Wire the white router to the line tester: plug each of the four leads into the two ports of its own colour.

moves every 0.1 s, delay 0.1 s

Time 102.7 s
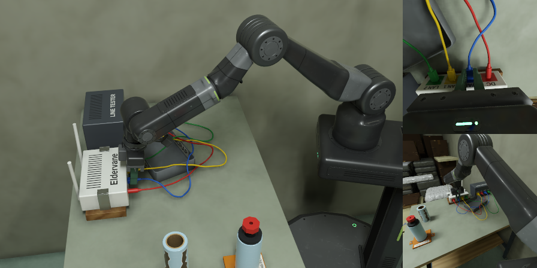C538 R450726479487599498516500401014e537622493

R496499499
R498499500
R500499500
R502499501
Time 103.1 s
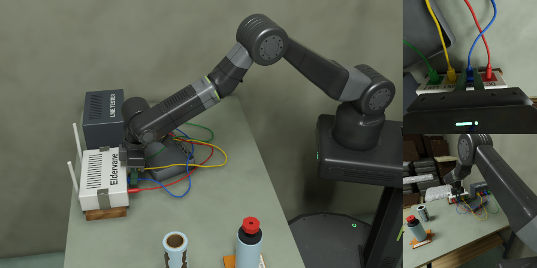C538 R450726479486599498516500401014e537621493

R503499501
hold
hold
R502498501
hold
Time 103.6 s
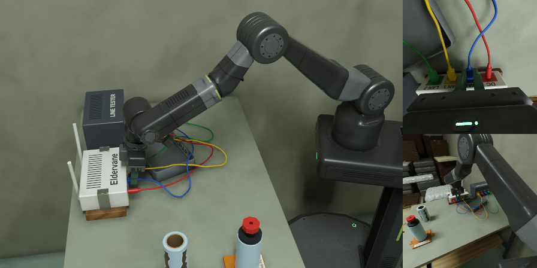C538 R450726479484599498516500401014e538620493

hold
hold
R502498501500500500518
hold
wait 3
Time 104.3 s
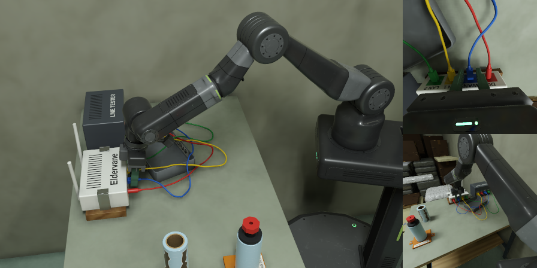C538 R451726479484599498516500401032e538620493

hold
R502497501
R505488501
R507479505500503500500
R506474515500512501500
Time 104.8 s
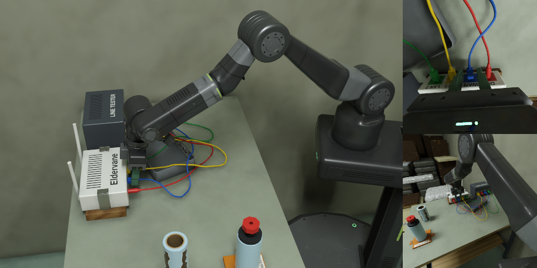C538 R451724479484599498516500401032e539618494

R502475526499521501490
R497484535500528502500
R493495539500533502500
R493499539501534503500
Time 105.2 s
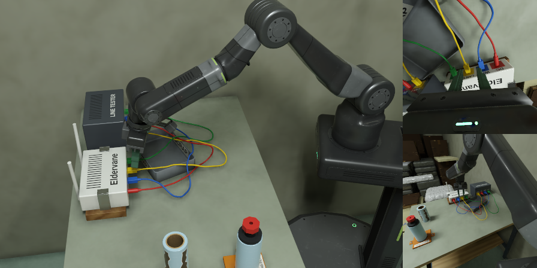C538 R452715490483598502487500401032e542612498

R495499540501534503500
R496499540501534502500
R497501540502534502500
R498505537502532502500
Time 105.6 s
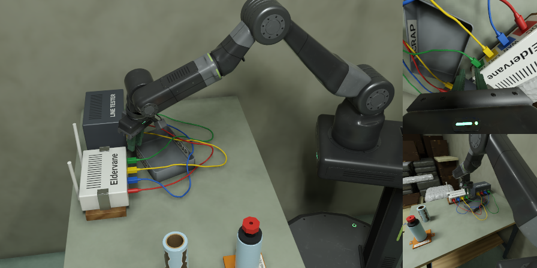C538 R449715509484598514434500425022e539613505

R499509532502527502500
R500513520501516501500
R500513508500507500500
R501507502
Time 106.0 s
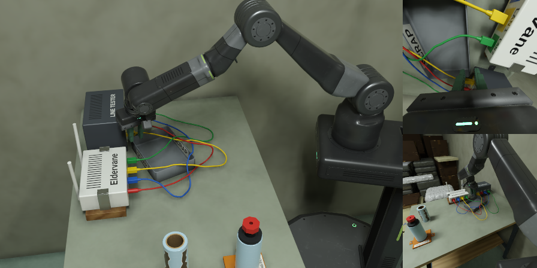C538 R448719520488597520414500449022e536617508

hold
hold
R501499500
hold
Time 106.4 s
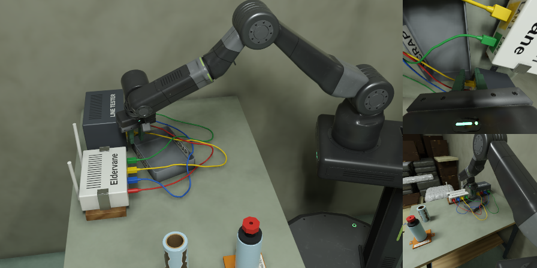C538 R448721520488597521413500451022e535618508

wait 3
R500505501
R500512501
R500516501
R501517502
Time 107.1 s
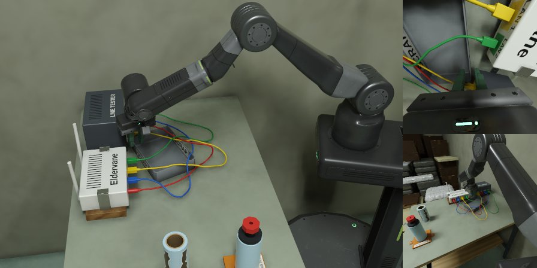C538 R448725520488597520413500451022e534619508

R501514502
R501509501
R501504501
hold
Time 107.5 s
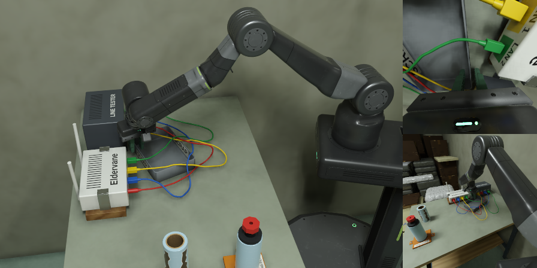C538 R448730521488597521413500451022e532623508

hold
R501499500500499500496
hold
hold
R501499501500500501496
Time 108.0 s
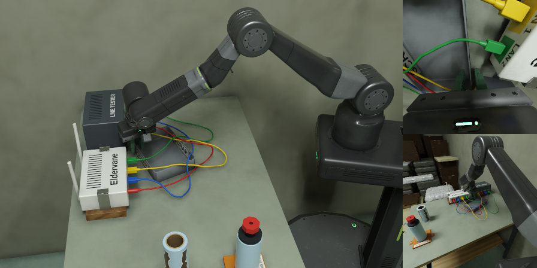C538 R448730521488597521413500450018e532623508

hold
R501498501500500500496
hold
R501499500500500500497
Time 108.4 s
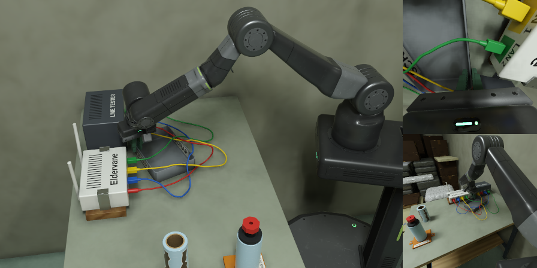C538 R448730521488597521413500450010e532623508

hold
R502499500500500500497
hold
R501499501
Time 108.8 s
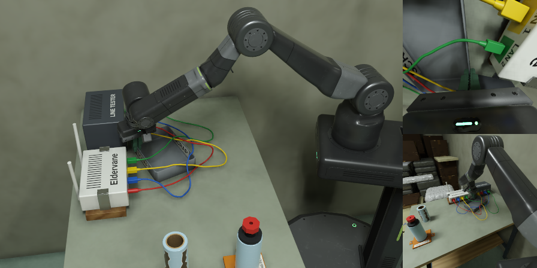C538 R448730521488597521413500450003e532623508

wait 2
R501499501500500500505
R501499500500501500500
R503499498500503500500
R504499495500506500500
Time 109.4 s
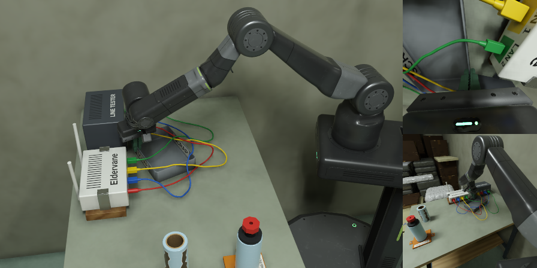C538 R448730521488597521413500451003e532623508

R505499493500508500500
R506499493500509500500
R506499493500509500505
R506499492500509500500
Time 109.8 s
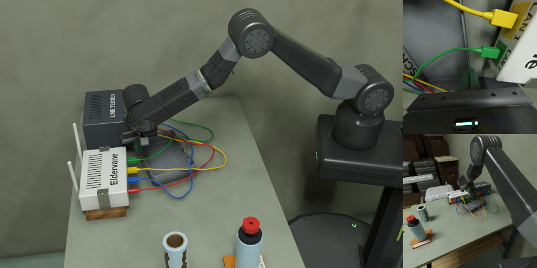C538 R450730518490597522408500462003e533623506

R505499492500508500500
R505499492499508500500
R506499493499509500500
R505499494500508500500
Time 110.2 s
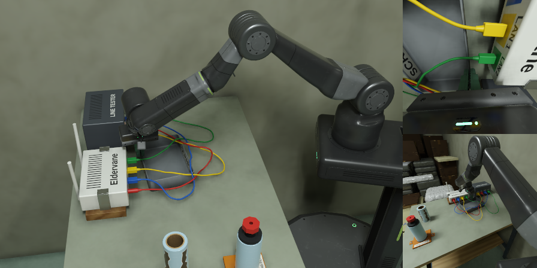C538 R452730514493597523404500473003e533623504

R503499497500505500500
R502499499500502500519
hold
hold
hold
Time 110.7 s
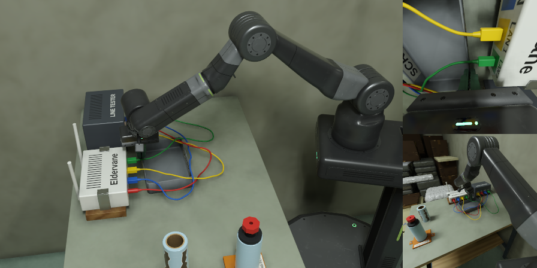C538 R452730513495597524402500478003e533623503

hold
hold
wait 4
R501499502
hold
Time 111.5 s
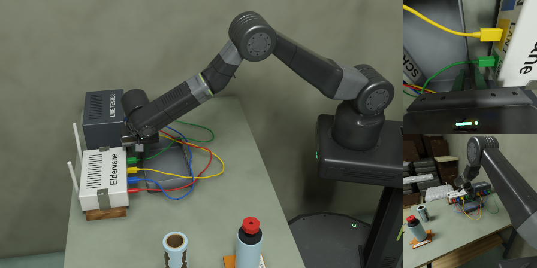C538 R452730513495597524402500479022e533623503

hold
hold
R501490500
R501480501
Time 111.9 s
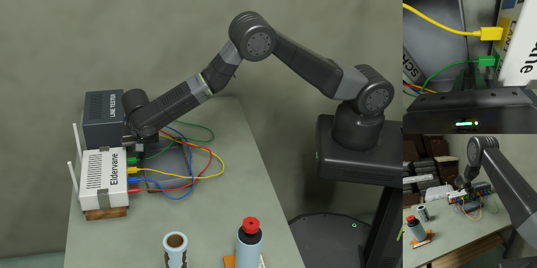C538 R453730513495597524402500479022e533623503

R502467501500499500500
R504458502500497500500
R510455504501489501500
R517459508503480501540
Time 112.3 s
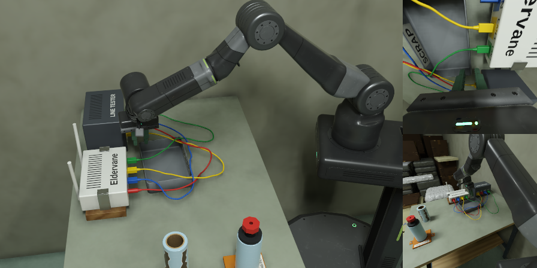C538 R454712514492597524404499471022e540612504

R524467510505473502540
R528475511506468503540
R530480512505465504540
R530481512504465504540
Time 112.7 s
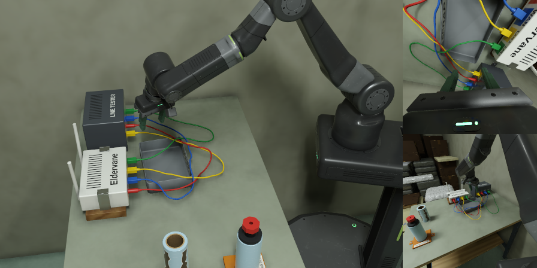C538 R464702517479594525423500436067e552599507

R530481512504465505536
R530481512503465506500
R529482512502467505500
R527483510502470505500
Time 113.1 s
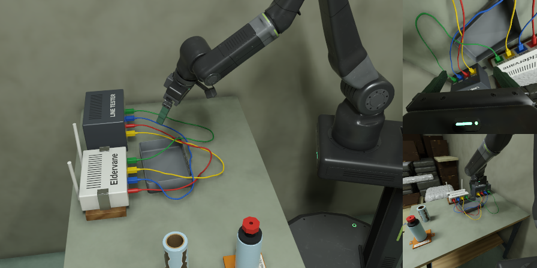C538 R477694522460591513467499406110e570584514

R520487508501476504500
R514491505501484503500
R507496502501492501500
hold
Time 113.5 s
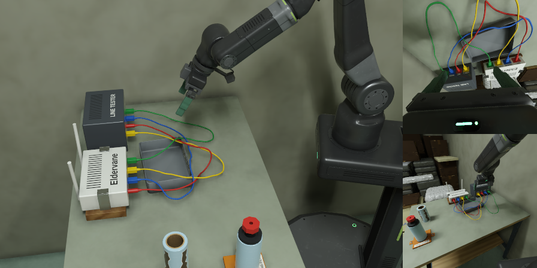C538 R484689525453588501498500400110e582578519

hold
hold
hold
hold
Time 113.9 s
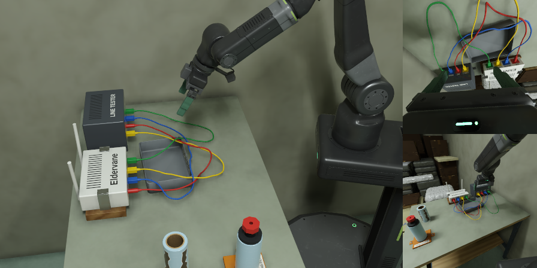C538 R485689525453588501498500400110e583578519

hold
R501500500
hold
hold
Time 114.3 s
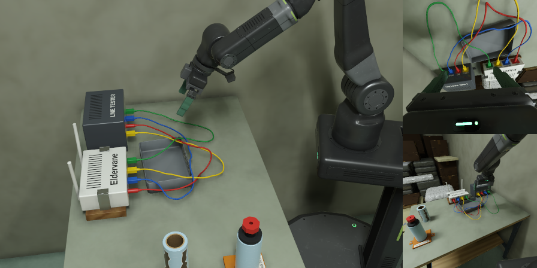C538 R484689525453588501498500400110e582578519

hold
hold
hold
hold
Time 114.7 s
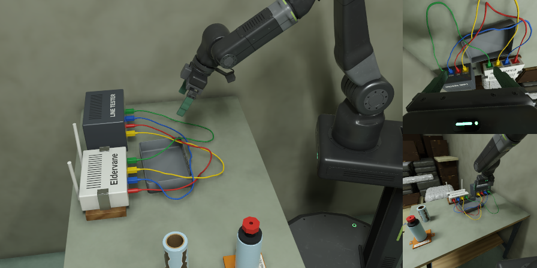C538 R484689525453588501498500400110e582578519

done
